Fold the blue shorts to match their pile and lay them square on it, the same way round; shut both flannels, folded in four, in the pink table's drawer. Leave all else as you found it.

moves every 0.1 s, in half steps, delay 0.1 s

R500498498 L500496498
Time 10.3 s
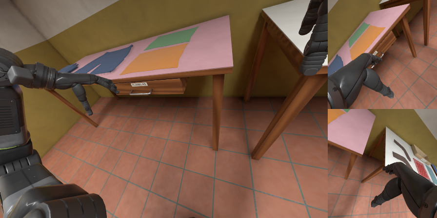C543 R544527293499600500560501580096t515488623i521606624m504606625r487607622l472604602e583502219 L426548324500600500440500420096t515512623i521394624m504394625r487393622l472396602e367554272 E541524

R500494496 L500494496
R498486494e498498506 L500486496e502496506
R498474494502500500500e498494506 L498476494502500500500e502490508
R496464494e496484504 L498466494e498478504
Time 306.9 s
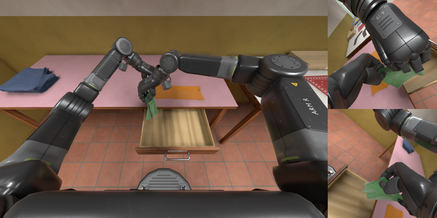C553 R480603341500600500400500499000t516547621i519561626m503557626r487552622l473554609e576549315 L481603366500600499400500500000t517453621i521440627m503449624r487452622l472449609e420579308 E500552

hold
hold
hold
R500498490 L500498490
R499498480 L499498480
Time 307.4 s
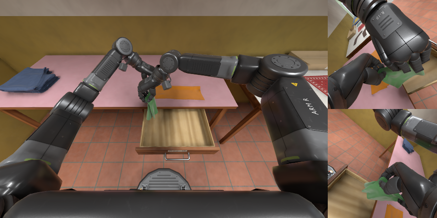C553 R480603340500600500400500499000t516547621i519561626m503557626r487552622l473554609e576549315 L481603366500600499400500500000t517453621i521440627m503449624r487452622l472449609e419579307 E500552

R498500468 L496500468
R498502460 L494502460
R496506454 L494506454
R494508452 L494508452
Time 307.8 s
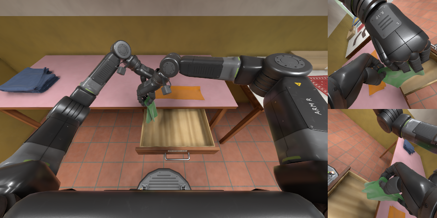C553 R480604332500600500400500499000t516547621i519561626m503557626r487552622l473554609e578548314 L480604358500600500400500499000t517453621i521440627m503449624r487452622l472449609e414583304 E500552

R494512454e506494498 L494512452500498500500
R494514458e504492498 L492514456
R496516462 L494516462
R494518464 L494518466500500500500
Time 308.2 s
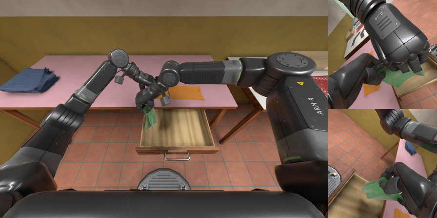C553 R479608325500600500400500499000t516547621i519561626m504557626r487552622l473554609e579548314 L480608350500600500400500498000t517453621i521440627m503449624r487452622l472449609e409588299 E500552

R494528466 L494528468
R495534468 L495534470
R495540474 L495542474
R495546480 L493544480
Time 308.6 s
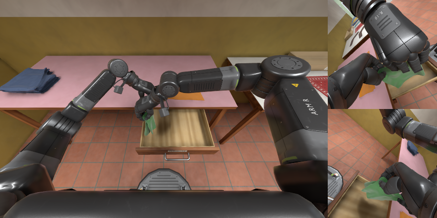C553 R478615320500600500400500499000t516547621i519561626m504557626r487552622l473554609e578550315 L479615345500600500400500498000t517453621i521440627m503449624r487452622l472449609e406592295 E500552

R493546486e490524504 L493546488
R494546492e488520505 L494546494
R492544498 L492546496
R490544498 L490542498
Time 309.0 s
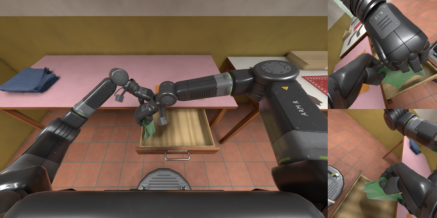C553 R477624318500600500400500499000t516547621i519561626m504557626r487552622l473554609e575554315 L477624343500600500400500499000t517453621i521440627m503449624r487452622l472449609e404596291 E500552

R484542499 L484542499
R480538499r500499500 L480538499
R476532499 L476532499
R476526499 L476526499
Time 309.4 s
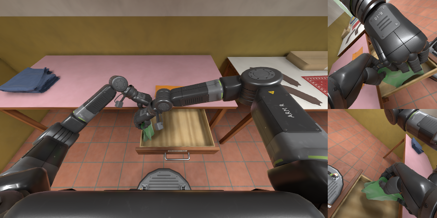C553 R473632318501600500400501499000t516547621i519561626m504557626r487551622l473554609e570560316 L473632343500600500400500499000t517453621i521440627m503449624r487452622l472449609e402598287 E500552

R480518499 L480518499
R486512499 L486512499
L494504500
R500500498l500499500
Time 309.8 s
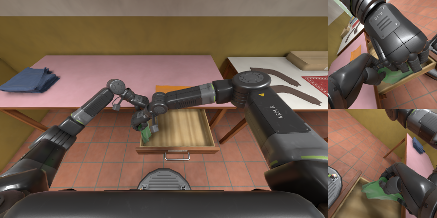C553 R469635318500600500400500499000t516547621i519561626m504557626r487551622l473554609e567562316 L470635343500600500400500499000t517453621i521440627m503449624r487452622l472449609e401599285 E500552

L502498498
hold
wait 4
R504504498502498502500 L504502500
R506510498502498504500 L506508500502500504500
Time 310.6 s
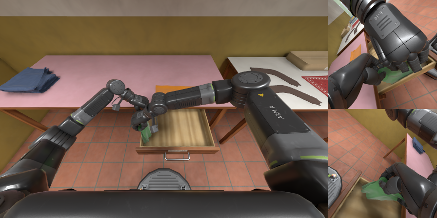C553 R469635318500600500400500499000t516547621i519561626m504557626r487551622l473553609e567563316 L470635343500600500400500499000t517453621i521440627m503449624r487452622l472449609e401599285 E500552

R510514498500500508500 L510514498502500506500
R516514497500500510500 L516514497500500508500
R524512497501500512500e534512490 L526512499500500510500
R534510496501500512500 L534508498501500512500
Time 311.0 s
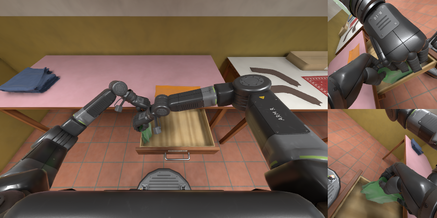C553 R471638318495600500400495498000t516547621i519561626m504557626r487551622l473553609e572566315 L472638343496600500400496499000t517453621i521440627m503449624r487452622l472449609e404600287 E500552

R540506496501500514500 L542506496501500514500
R542506496501500514500 L544504496501500514500
R542506494501500512500 L544506496503500512500
R540508494500500510500 L540508496503500512500
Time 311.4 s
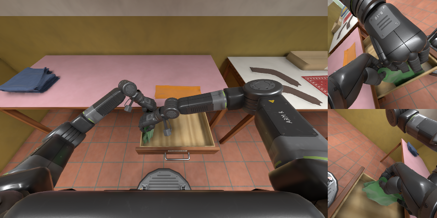C553 R478640318486599500401486498000t516547621i519561626m504557626r487551622l473553609e582569312 L479640343486599500401486499000t517453621i521440627m503449624r487452622l472449609e410600292 E500552

R538510496500500510500 L538512496500500510500
R536514496500500510500 L536512498500500510500
R536514496500500510500 L536512498500500510500
R536516496500498510500 L536514496500500510500
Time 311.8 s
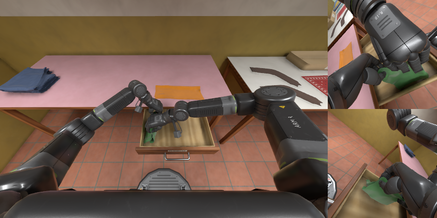C553 R487643318478598501402478498000t516547621i519561626m504557626r487551622l473553609e591572307 L487643344478598500402478499000t517453621i521440627m503449624r487452622l472449609e418600295 E500552

R534516496500498510500 L534516496502500508500
R532518494498500510500 L532518496502500508500
R532518496500500508500 L532518498500500508500
R532520496500500508500 L530520499500500508500
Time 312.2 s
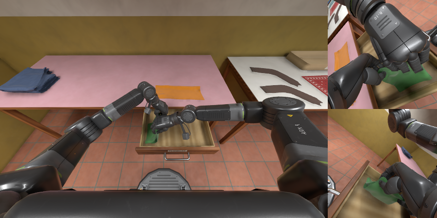C553 R493647318471596500404471498000t516547621i519561626m504557626r487551622l473553609e599579300 L494647344472596500404472499000t517453621i521440627m503449624r487452622l472449609e425600298 E500552

R530522497500500508500 L530520499500500508500
R528524495500500508500 L528522497502500508500
R526526497500500506500 L528524497502500506500
R526526497500500506500 L526526497500500506500
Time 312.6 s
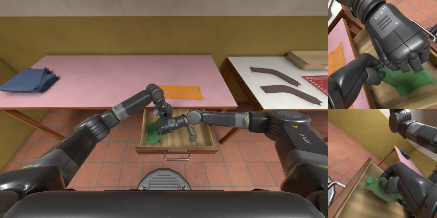C553 R499652318467594500406467498000t516547621i519561626m504557626r487551622l473553609e603587293 L499652344467594500406467499000t517453621i521440627m503449624r487452622l472449609e431601299 E500552

R524526497500500506500 L526526497500500506500
R524526497500500508500 L526524499500500508500
R524528497500500508500 L524526499
R524528497500500506500 L524526497500500506500
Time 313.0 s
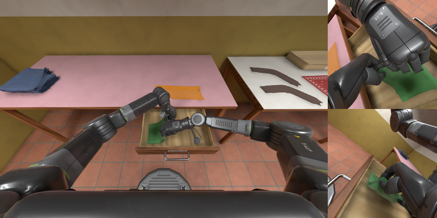C553 R503657319462593500407462498000t516547621i519561626m504557626r487551622l473553609e606594286 L504657344463593500407463499000t517453621i521440627m503449624r487452622l472449609e439601300 E500552

R522526497500500504500 L522528497502500506500
R522526497500500504500 L522528497
R520526497500500504500 L518526497500500504500
R516524497500500504500 L516522497500500504500
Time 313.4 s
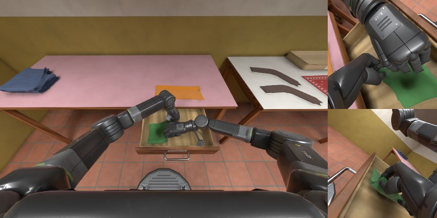C553 R508663319459591499409459498000t516547621i519561626m504557626r487551622l473553609e607598281 L509663344459591500409459499000t517453621i521440627m503449624r487452622l472449609e446602300 E500552

R512518497 L512516499
R506510498500500502500 L508510500
R502504498
L500500498
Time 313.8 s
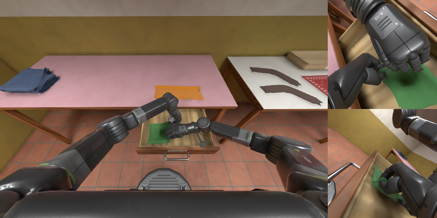C553 R510666319457590500410457498000t516547621i519561626m504557626r487551622l473553609e606601278 L511666344458591500409458499000t517453621i521440627m503449624r487452622l472449609e449602300 E500552

hold
hold
hold
R500500498e502496502 L500500500500500502500
R502502500500500502500e502498500 L502502500
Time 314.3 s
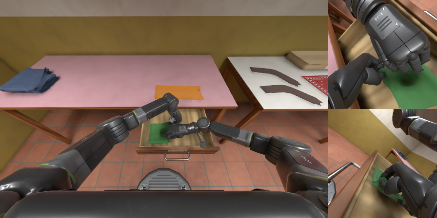C553 R510666319457590499410457498000t516547621i519561626m504557626r487551622l473553609e606601279 L511667344458591500409458499000t517453621i521440627m503449624r487452622l472449609e449602300 E500552

R506506500 L506504500500500504500e514488507
R508508498500502504500 L508506500e514486509
R510508498 L510506500500500504500e520484507
R512508497500500504500 L510508500500500506500e524486505
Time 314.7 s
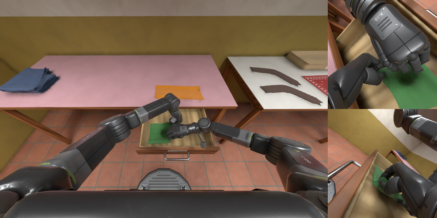C553 R512668319455589500411455499000t516547621i519561626m504557626r487551622l473553609e607602277 L513668344455590500410455499000t517453621i521440627m503449624r487452622l472449609e452600301 E500552

R514508497500500504500 L512508499500500506500e528486505
R514510497500500506500 L514508497500500506500e528488503
R514508497 L514506499e530486501
R514508497500500504500 L516506497500500504500e530486501
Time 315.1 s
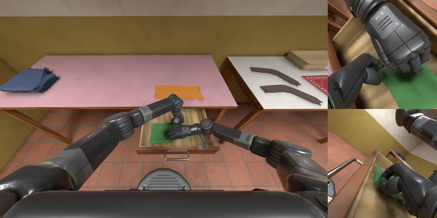C553 R515670319452588499412452499000t516547621i519561626m504557626r487551622l473553609e607603275 L515670344452588499412452499000t517453621i521440627m503449624r487452622l472449609e458597302 E500552

R512504499 L512506499e528488501
R512506497500500502500 L512504497502500502500e524490501
R510502498500500502500 L508502500502500502500e520488501
R506502498500500502500 L506500498e518492503
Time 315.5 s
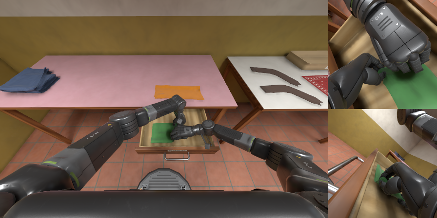C553 R517671319451587499413451499000t516547621i519561626m504557626r487551622l473553609e607604273 L518671344450587500413450499000t517453621i521440627m503449624r487452622l472449609e462595302 E500552

L502500500e510494502
R500500498 Le506498500
hold
hold
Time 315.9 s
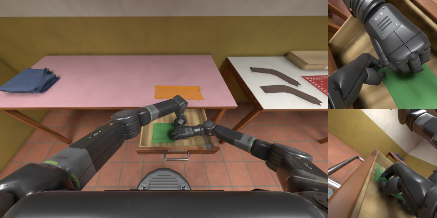C553 R518672319450587499413450499000t516547621i519561626m504557626r487551622l473553609e607605273 L518672345450587500414450499000t517453621i521440627m503449624r487452622l472449609e463594302 E500552

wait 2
Le502494506
Le501484512
Le503478514
Le503476514
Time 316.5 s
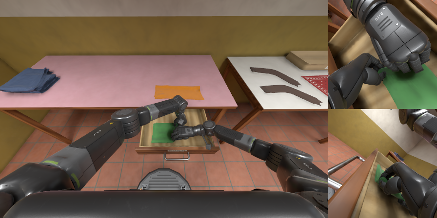C553 R518672319450587499413450499000t516547621i519561626m504557626r487551622l473553609e607604273 L518672344450587500413450499000t517453621i521440627m503449624r487452622l472449609e463592304 E500552

Rt503524486 L498496498500498500500
R498498498t502515492i501483494m501493496r500504500l499504500 L498496498t501484492i499518493m501502499r500495500l500496501
R498496498t500495501i502496498m501503499r501508500l499509500 Lt499504500i500504497m501492501r500486501l499491501
R498496498t499481503i502505499m500509499r501511500l500515500 L498496500t498518503i500494498m501487501r500484500l500484500
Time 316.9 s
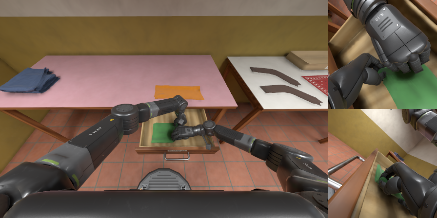C553 R518671319450587499413450499000t517546621i520560626m504558625r487555622l472557609e607604273 L518671344450586499414450498000t517454621i521439626m504447624r487446622l472445610e463590305 E500552

R498494498t498479504i501507500m500510500r501508499 L498494498t498522504i500493499m501485501r501490500l500488500
Rt499483503i500508501r500509499l500508500 L500494498t498519503i500491500m500490501r500492499l501494499
R500494500t500494501i500503500l500503500 Lt499507501i500497501m500496501l501496499
L500496498r500497500
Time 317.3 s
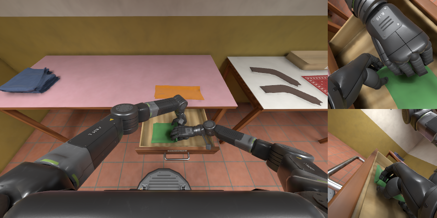C553 R518671319450587499413450499026t515527624i521567626m504567625r488565621l472569609e607604273 L518671344450586499414450498027t515475625i521432625m504433625r488434621l472434609e463589305 E500552

R502496500 L502496498t500498500l500497500
R502496500 L504496498
R504496498 L504496498
R508496498 L508496498
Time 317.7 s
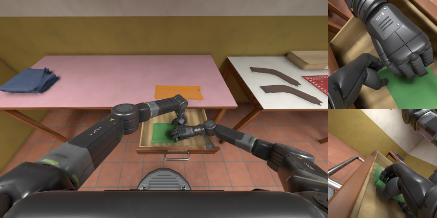C553 R519671319450587499413450499027t515526625i521567625m504568625r488568621l472569609e608604273 L519670344450586499414450498026t515474625i521433626m504433626r488432622l472430609e464589305 E500552

R512498497 L512496497
R516498499 L516498497
R520498497 L518498497
R522496497 L522498497
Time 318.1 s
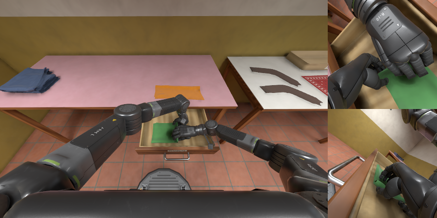C553 R522670319450587500413450499027t515526625i521567625m504568625r488568621l472569609e609603271 L522670345450586499414450498026t515474625i521433626m504433626r488432622l472430609e468589304 E500552

R522496497 L522496497
R522494499 L524494497
R522492499 L522490497
R522486497 L520484497
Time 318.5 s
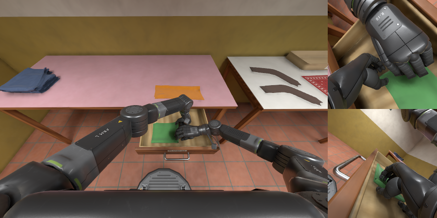C553 R527670319450587499413450499027t515526625i521567625m504568625r488568621l472569609e611602270 L527670344450586499414450498026t515474625i521433626m504433626r488432622l472430609e475588302 E500552

R518480497 L518478499
R514470497 L514470497
R510462500 L510462498
R504454500e522472499 L504454500
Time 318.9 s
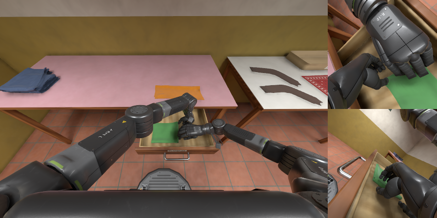C553 R530666319450587499413450499027t515526625i521567625m504568625r488568621l472569609e614599269 L530665344450586499414450498026t515474625i521433626m504433626r488432622l472430609e476585302 E500552

R500452498e520472499 L500452500
R498454498e518474499 L498454498
R498464498 L498462496
R498478498 L498476498
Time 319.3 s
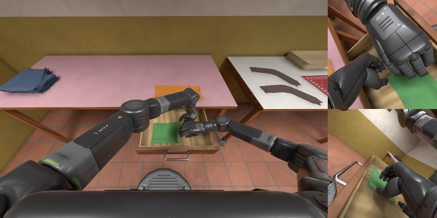C553 R531656319450587500413450499027t515526625i521567625m504568625r488568621l472569609e618594269 L531656345450586499414450498026t515474625i521433626m504433626r488432622l472430609e472582306 E500552

L498488498
hold
R498498498
hold
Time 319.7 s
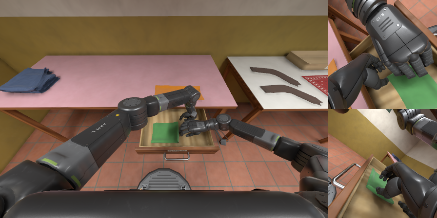C553 R531655319450587499413450499027t515526625i521567625m504568625r488568621l472569609e618593269 L531655345450586499414450498026t515474625i521433626m504433626r488432622l472430609e472582306 E500552

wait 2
R496498498 L496498498
hold
L496498498
hold
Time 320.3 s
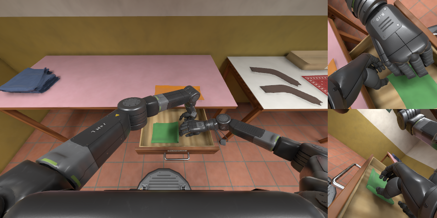C553 R530655319450587499413450499027t515526625i521567625m504568625r488568621l472569609e618593269 L531655345450586499414450498026t515474625i521433626m504433626r488432622l472430609e471582306 E500552

hold
hold
R488498499500500496500 L488498501500500496500
R476496501502500492500 L476498501500500492500
R460496502501500488500 L460498502499500488500
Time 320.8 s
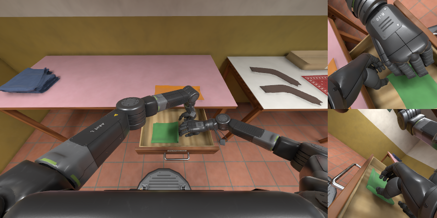C553 R528655319452588500412452499027t515526625i521567625m504568625r488568621l472569609e617593270 L529655345452588499412452498026t515474625i521433626m504433626r488432622l472430609e467583307 E500552

R450498502499500484500 L448498500499500484500
R440500503499500480500 L438500501499500480500
R432500503499500478500e475480561 L432502501497500476500
R428502501501500476500e467474572 L428504501497500476500
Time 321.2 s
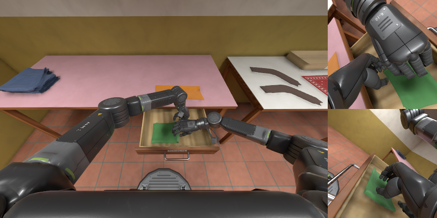C553 R516656319466594500406466498027t515526625i521567625m504568625r488568621l472569609e613591279 L516656345466594499406466499026t515474625i521433626m504433626r488432622l472430609e448586309 E500552

R430506501501500476500e460472576 L428506501499500476500
R430512501499500476500 L428512501499500476500e403518487
R430518501499502474500 L428520501499500474500
R432526501499502474500 L432526501499500474500
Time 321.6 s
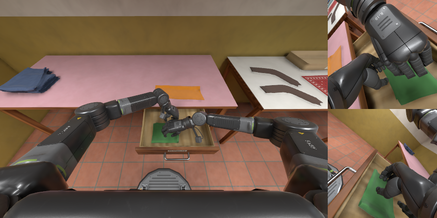C553 R503659319482598500402482498027t515526625i521567625m504568625r488568621l472569609e602586294 L503659344483598500402483499026t515474625i521433626m504433626r488432622l472430609e427590305 E500552

R440530501499502476500 L440534501499500476500
R454536500499500480500 L454536500499500480500
R468536500501500484500 L466538500499500486500
R482532499501500488500 L480534499500500490500
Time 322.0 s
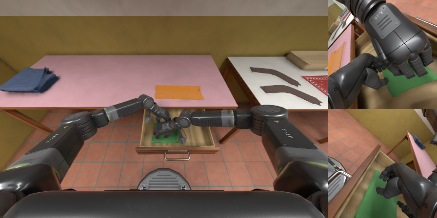C553 R495666319495600500400495498027t515526625i521567625m504568625r488568621l472569609e589586303 L496666344495600500400495499026t515474625i521433626m504433626r488432622l472430609e418597298 E500552

R490524498 L490526498500500492500
R494514498500500496500 L494514498
hold
hold
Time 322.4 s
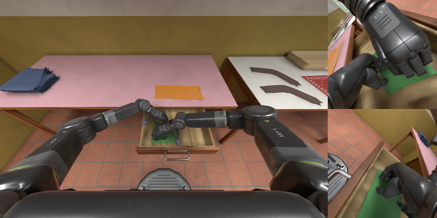C553 R494670319498600500400498498027t515526625i521567625m504568625r488568621l472569609e586588303 L494670344498600500400498499026t515474625i521433626m504433626r488432622l472430609e417599296 E500552

hold
hold
hold
R502498500 L504496500
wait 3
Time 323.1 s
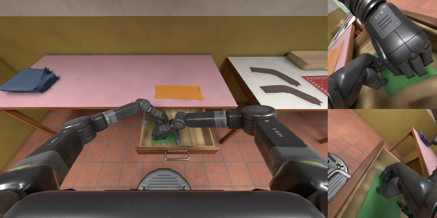C553 R494670319498600500400498498027t515526625i521567625m504568625r488568621l472569609e586588303 L494670344498600500400498499026t515474625i521433626m504433626r488432622l472430609e417599296 E500552

hold
R500502498 L500502498
R500508498 L500508498
R500510498 L500510498
R500510498 L502506498
R500510498 L502504498
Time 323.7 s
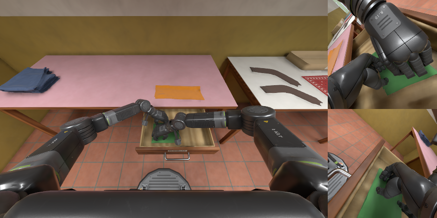C553 R494671319498600500400498498027t515526625i521567625m504568625r488568621l472569609e585589303 L494671344498600500400498499026t515474625i521433626m504433626r488432622l472430609e418600296 E500552

R500510498 L500504498
R500508498
hold
Ri500500501
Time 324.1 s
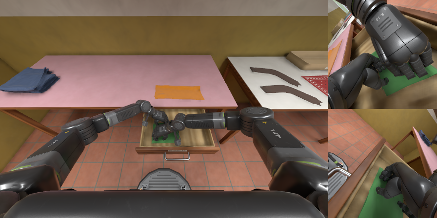C553 R494673319498600501400498498027t515526625i521567625m504567625r488568621l472569609e585590303 L495672344498600500400498499026t515474625i521433626m504433626r488432622l472430609e419600296 E500552

R502502498t499501500 L500500498
hold
Ri500501500 L500500498i500500499
R502500496
hold
Ri500501500 L500500498
R500502498t500501499 Li499500500
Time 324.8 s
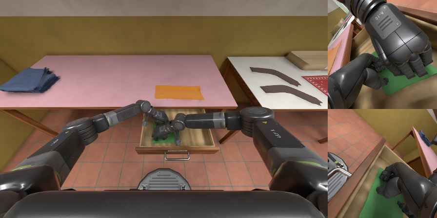C553 R494673319498600501400498498026t515527624i521567625m504568625r488568621l472569609e585589303 L495672344498600500400498499026t515474625i521433625m504433626r488432622l472430609e419600296 E500552

Rm500499500
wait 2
R500500498 L498500500t501500500i500500501
R496500498 L494500500
R492500498t500500501 L492500500i501500501
R490502498 L488500499
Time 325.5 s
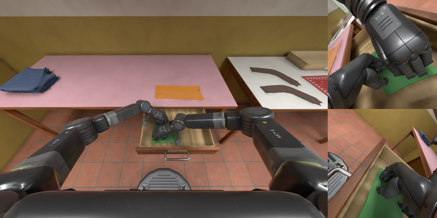C553 R493673319498600500400498498025t515527624i521567625m504566625r488568621l472569609e584590303 L494672345498600500400498499026t515474625i521432626m504433626r488432622l472430609e418600296 E500552

R488500499 L486500499
R486500499m500501500 L484500499i500502500
R486500499i500502501m500502500 L486502499
R486500499 L486502499i500502499
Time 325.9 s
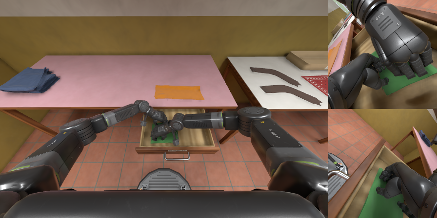C553 R491673319498600500400498498026t515526625i521567625m504567625r488568621l472569609e582590304 L492672345498600500400498499026t515474625i521432626m504433626r488432622l472430609e416600295 E500552

R490500498 L488500499
hold
hold
Ri500502500m500499500
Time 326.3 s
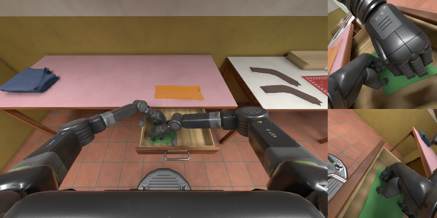C553 R490672319498600500400498498026t515526625i521567626m504568625r488568621l472569609e581590304 L490672344498600500400498499026t515474625i521433625m504433626r488432622l472430609e416600295 E500552

hold
L498500498
R496502498 L494500498
R492500498t500500499 L492500498i499500500
R488500499 L488500499
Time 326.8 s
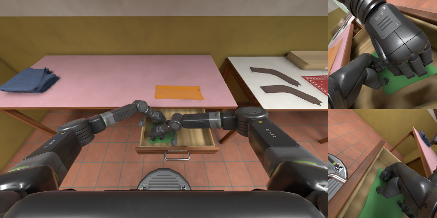C553 R489673319498600500400498498026t515526625i521567625m504567625r488568621l472569609e581591304 L490672344498600500400498499026t515474625i521433625m504433626r488432622l472430609e415600294 E500552

R486500499m500501500 L486500499
R484500499 L482500501
R484500499 L482500501
R486500499i501500500r500499501l500499500 L484500499
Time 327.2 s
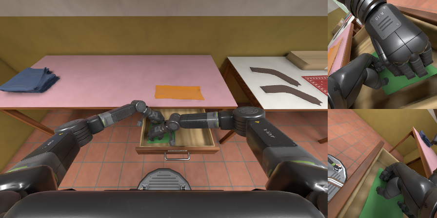C553 R486673319498600500400498498026t515526624i521567625m504567625r488568621l472569609e578591305 L487672344498600500400498498026t515474625i520433625m504433626r488432622l472430609e413600294 E500552

R488500499t501504499i500497499m500499500r500495501l500495500 L488498499i501501500
R490500498t501508499i500495499m500498500 L490500498
R492500498t501509498 L490500498
Ri500497500m500499500r500498499l500498500
